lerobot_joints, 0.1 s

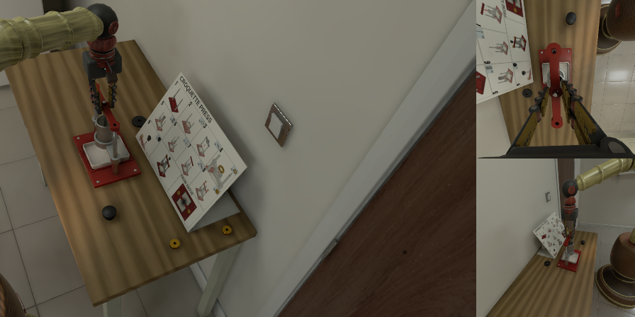R joints -24 17 16 74 0 72 -58, 609 263 1031, 0 1 -100, -99 14 0, 28. Torso joints 82. Base. Camera 203 -582 1944, 52 40 -75, 77 -61 20
{"j1.pos": -24.2, "j2.pos": 16.6, "j3.pos": 16.2, "j4.pos": 74.1, "j5.pos": 0.5, "j6.pos": 72.4, "j7.pos": -58.1, "grip.pos": 21, "t1.pos": 82.1, "forward.pos": 0.0, "left.pos": 0.0, "turn_left.pos": 0.0}

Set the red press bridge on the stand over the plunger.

{"j1.pos": -24.2, "j2.pos": 16.7, "j3.pos": 16.9, "j4.pos": 74.9, "j5.pos": 0.5, "j6.pos": 70.9, "j7.pos": -58.1, "grip.pos": 14, "t1.pos": 82.1, "forward.pos": 0.0, "left.pos": 0.0, "turn_left.pos": 0.0}
